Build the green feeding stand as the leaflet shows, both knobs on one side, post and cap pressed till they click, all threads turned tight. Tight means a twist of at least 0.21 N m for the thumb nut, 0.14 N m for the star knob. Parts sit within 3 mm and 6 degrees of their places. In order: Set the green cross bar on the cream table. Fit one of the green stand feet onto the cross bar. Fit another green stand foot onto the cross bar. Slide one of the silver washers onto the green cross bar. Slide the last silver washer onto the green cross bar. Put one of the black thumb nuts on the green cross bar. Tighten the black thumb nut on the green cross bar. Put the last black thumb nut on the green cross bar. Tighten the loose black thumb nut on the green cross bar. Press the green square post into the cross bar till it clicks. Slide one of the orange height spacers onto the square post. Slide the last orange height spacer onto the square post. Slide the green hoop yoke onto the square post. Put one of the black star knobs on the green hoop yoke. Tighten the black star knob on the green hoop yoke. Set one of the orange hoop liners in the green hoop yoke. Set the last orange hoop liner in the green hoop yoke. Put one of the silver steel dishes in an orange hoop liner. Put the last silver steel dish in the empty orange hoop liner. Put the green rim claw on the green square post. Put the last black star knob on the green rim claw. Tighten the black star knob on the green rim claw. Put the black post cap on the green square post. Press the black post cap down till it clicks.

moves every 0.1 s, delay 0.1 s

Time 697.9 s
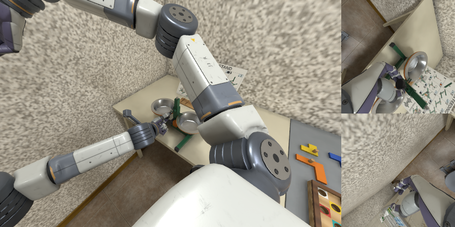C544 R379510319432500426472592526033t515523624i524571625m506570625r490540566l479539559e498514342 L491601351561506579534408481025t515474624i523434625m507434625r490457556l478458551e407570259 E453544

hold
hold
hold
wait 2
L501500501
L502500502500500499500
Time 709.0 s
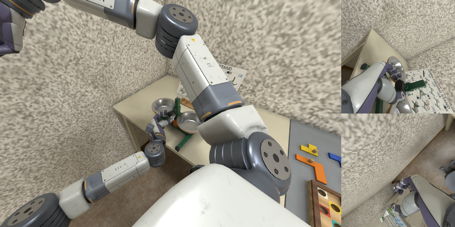C544 R379510319432500426472592526033t515523624i524571625m506570625r490540566l479539559e498514342 L493601354565499576569458441038t515480625i524427626m506427625r490459565l479460559e415592254 E453544

L501501500466500462500l500501501e488472509
L501501499467500462500e485463509
L500501499467500462500t500494500i500506500m500505500
L499500500467501463500
L499500500472501468500t500495500i500506500m500505500
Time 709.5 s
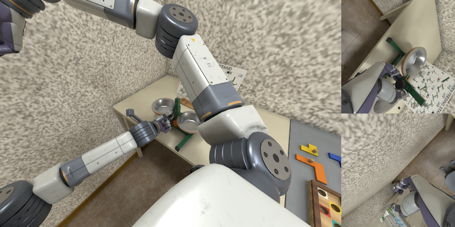C544 R379510319432500426472592526033t515523624i524571625m506570625r490540566l479539559e498514342 L494601353565500576514402488030t515475625i524431626m506430625r490460566l478461560e409578257 E453544

L499500501484500482500t500495500i500506500m500505500
Lt501500500i500501500m500505500e499496501
L500501500500501501500t501495499i499502499m500501499
Lt502490497i499504498m500502498r500500498l501499498
L500501500501500501500t502488497i499505498m500503498r500500497
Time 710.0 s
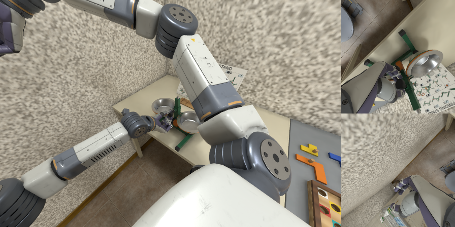C544 R379510319432500426472592526033t515523624i524571625m506570625r490540566l479539559e498514342 L493601354565500576499400501027t514474624i524433625m506432625r490460565l479461559e408576257 E453544

L500501500505500505500r500500497l501500497
L500501500515500519500i499506499m500505499r500500497l501500497
L500501500525500530500t501489498r500500497e505501503
L500501500531500536500r500500497l500500498
L499500500533500537500t500488497r500500497l500500498e509515500
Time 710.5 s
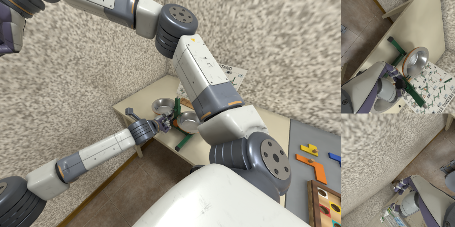C544 R379510319432500426472592526033t515523624i524571625m506570625r490540566l479539559e498514342 L493601354566500575537413468026t516474625i524434625m506433625r490460560l479461555e409577258 E453544

L500500501534500538500l500500498e513529496
L500500501534499538500t499487497r500499497l500499498e515540490
L499499500533499538500e515541487
L500500500533499539500e512529490
L500500500534499538500t500488497m500505498r499499499l500499499e509516495
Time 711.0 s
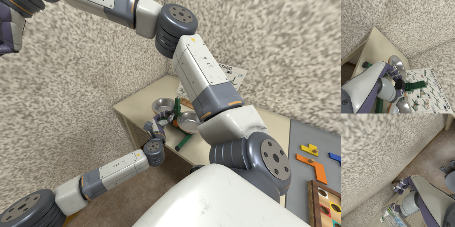C544 R379510319432500426472592526033t515523624i524571625m506570625r490540566l479539559e498513342 L493601354565500576575489435025t515473624i524433626m506433625r490459557l479460552e416593254 E453544

L500500500534500538500e507510497
L500500500533500538500e507510497
L500499500534500538500r500498499l500499499e508513495
L500499499534500538500e509515494
L500500499532500536500e509511496
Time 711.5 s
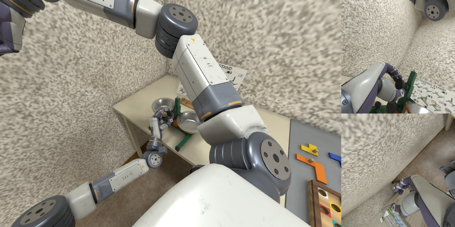C544 R379510319432500426472592526033t515523624i524571625m506570625r490540566l479539559e498513342 L493600354565500576550575457026t515474624i524434626m506433625r490457556l478458551e420599251 E453544

L500500500519500522500
L500500500507500507500
hold
L500500499500500500500
hold
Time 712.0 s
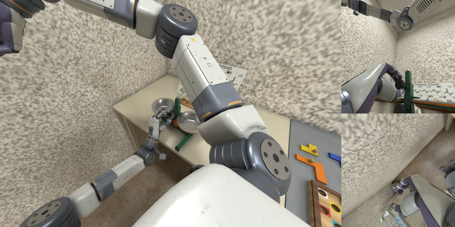C544 R379510319432500426472592526033t515523624i524571625m506570625r490540566l479539559e498514342 L493601354565500576533590472025t515473624i524433626m506433625r490457556l478458550e421600252 E453544

hold
hold
L500499500
Le498492505
Lt500490498i500505499m500504499e497487508
Lt500496499i500502499m500501499
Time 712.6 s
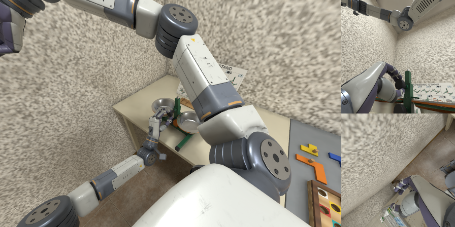C544 R379510319432500426472592526033t515523624i524571625m506570625r490540566l479539559e498514342 L493601354565500576533590472026t515474624i524433626m506433625r490457556l478458550e421597253 E453544

L499500500499500499500t500501500i500499500m500499500
L500500500t500503500i499497500m500497500e501506496
L500500500499500498500t500505500i500495500m500495500e502509494
L499500500493500492500t500505500i500494500m500494500r500501502l500501501e501512491
L500500500486500485500i500496500m500497500r500502506l501502505
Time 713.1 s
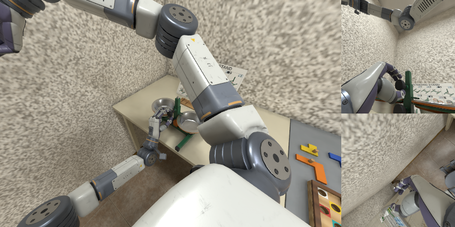C544 R379510319432500426472592526033t515523624i524571625m506570625r490540566l479539559e498514342 L493601354565500576539586467036t514479624i524428626m506427625r490457556l478458551e421600251 E453544

L501500500484500481500t500501500r500502504l501503505e498504496
L500500500483500479500r500502506l501501505e493486508
L499500501476500473500r500501505l500500503e491480511
L500501501470500466500l500500503e492484507
L500502500467500462500r500500502e494490503
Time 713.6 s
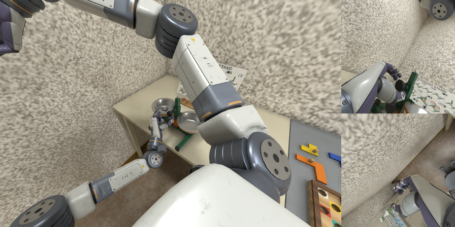C544 R379510319432500426472592526033t515523624i524571625m506570625r490540566l479539559e498514342 L493600354566499576570539440039t514480624i524426626m506426625r490460565l478461558e418596253 E453544

L500501499466500461500e494493501
L500501499466500462500r500500501l501500501
L500501500466500463500e494491503
L500501501466500462500e492484505
L500501500467500462500e488473508
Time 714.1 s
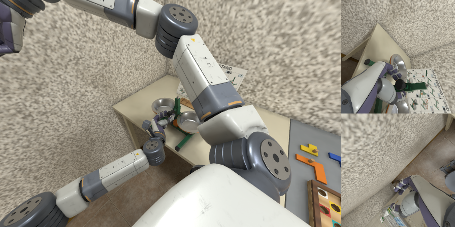C544 R379510319432500426472592526033t515523624i524571625m506570625r490540566l479539559e498514342 L493601354565499576564447445039t514480624i524426626m506426625r490460566l479461559e415591254 E453544

L500501499466500462500e485464510
L500501499466500462500t501495500i500506500m500505500e485466508
L500501500467500462500
L500500501469501465500t500495500i500506500m500505500e494491500
L499500501480501478500t500496500i500506500m500505500e497494500
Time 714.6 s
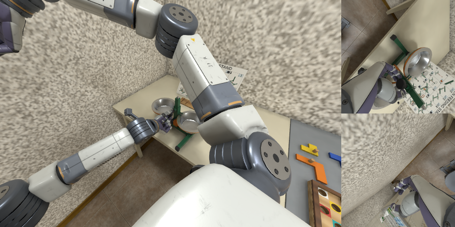C544 R379510319432500426472592526033t515523624i524571625m506570625r490540566l479539559e498513342 L494601353565500576505400495029t515476625i524432626m506431625r490460566l479461559e409578257 E453544

Lt500501500i500501500m500505500
Lt501498500i500502500m501500500e498494501
L500501500501500501500t501492498i499503499m500501499r500500499l500500499
L500500500t501487497i499506498m500502498r500500497l500500497
L500500500502500503500m499504498
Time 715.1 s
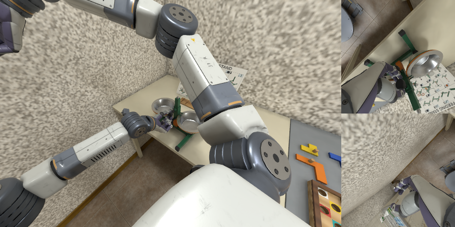C544 R379510319432500426472592526033t515523624i524571625m506570625r490540566l479539559e498513342 L493601354565500576499400501026t514474624i524433626m506433625r490460565l479461558e408576257 E453544

L499501500512500515500i499507498m500505498r500500497l501500497
L500501500523500527500m500505499r500500497e504501502
L500501500530500534500t501488497i499508498r500500497l501499498
L500500500532500537500r500500497l500500498e509512501
L500499500533500538500r500500497l500500498e511523497
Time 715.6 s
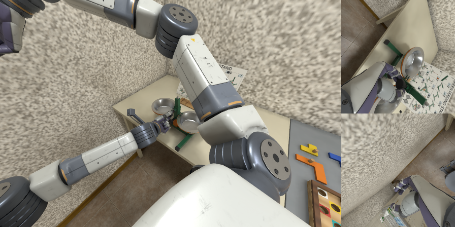C544 R379510319432500426472592526033t515523624i524571625m506570625r490540566l479539559e498514342 L493601354566500576545420461026t515474624i524434625m506434625r490460560l479460554e410578258 E453544

L500499500534500538500l500500498e514536492
L499499500534500538500e515542487
L499500500533499538500r500499498l500499499e513534488
L499500500534499538500e510520493
L500499500534500538500e507511497
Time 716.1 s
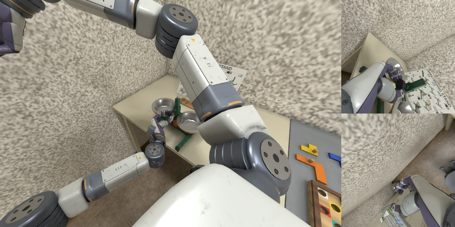C544 R379510319432500426472592526033t515523624i524571625m506570625r490540566l479539559e498514342 L493601354565500576576503435026t515474624i524434625m506434625r491459557l479459552e417594253 E453544

L500499500534500538500t500488497r499499499l500499499e507510497
L500499500534500538500e508512496
L501499499534500538500e508514494
L501499499533500538500r500498499e508512495
L501500499523500527500e506507498
